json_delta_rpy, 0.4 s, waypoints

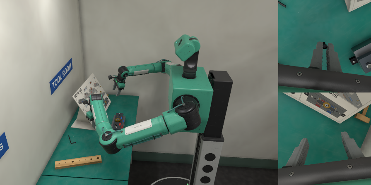R 550 -484 153, 33 -16 -93, 50 -80 32, 65. L 620 -57 119, 11 -10 -99, -64 -77 0, 9. Base. Camera 247 1253 1071, 6 -88 -46, -100 -8 3

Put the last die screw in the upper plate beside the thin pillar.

{"right": {"position": {"x": 0.0, "y": 0.1, "z": -0.2}}, "left": {"position": {"x": -71.8, "y": -127.3, "z": 12.1}, "rotation": {"roll": -2.8, "pitch": -1.3, "yaw": -27.2}, "grip": 0.00}}
